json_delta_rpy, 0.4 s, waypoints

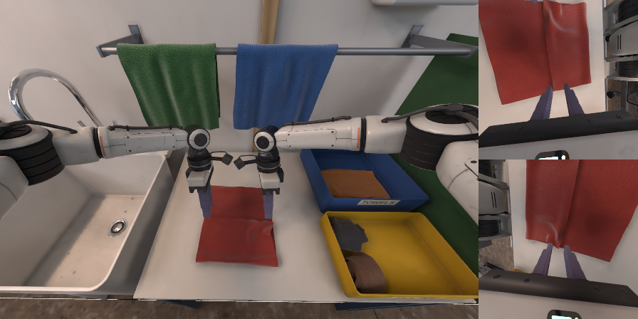R 412 -97 851, -32 -8 -94, 95 -2 -32, 30. L 417 107 851, -33 -4 -94, -94 2 33, 30. Base. Head 0 45. Camera 151 0 1360, 71 0 -71, 0 -100 0

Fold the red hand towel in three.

{"right": {"position": {"x": -44.3, "y": 2.1, "z": 36.2}, "rotation": {"roll": 0.1, "pitch": -13.7, "yaw": -0.1}}, "left": {"position": {"x": -44.8, "y": 1.0, "z": 36.3}, "rotation": {"roll": -0.1, "pitch": -13.9, "yaw": 0.1}}, "head": {"pan": 0.1, "tilt": 0.0}}
